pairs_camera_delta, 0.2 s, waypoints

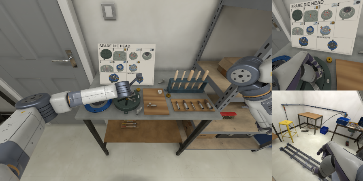R 450 116 353, 49 58 65, 19 66 -73, 27, tips 15 17 124, 15 76 125, 6 44 74, -10 40 66, -21 39 60. L -21 16 689, 43 46 78, 53 57 -63, 1, tips 15 -34 124, 16 -56 125, 6 -45 62, -10 -42 56, -22 -42 51. Base. Head 0 43. Camera 1380, 0 -73 -68

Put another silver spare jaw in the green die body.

R: position x=+0 y=+0 z=+0 grip=+1 thumb thumb_x=+0 thumb_y=+0 thumb_z=+0 index index_x=+0 index_y=+0 index_z=+0 middle middle_x=+0 middle_y=+0 middle_z=+0 little little_x=+0 little_y=+0 little_z=+0 | L: position x=+1 y=+1 z=+1 rotation rx=-0.5 ry=-0.3 rz=+0.3 grip=-1 thumb thumb_x=+2 thumb_y=-15 thumb_z=-5 index index_x=+3 index_y=+15 index_z=-5 middle middle_x=+0 middle_y=+0 middle_z=+0 ring ring_x=+0 ring_y=+0 ring_z=+0 little little_x=+1 little_y=+1 little_z=+1 | head pan=-0.1 tilt=+0.0
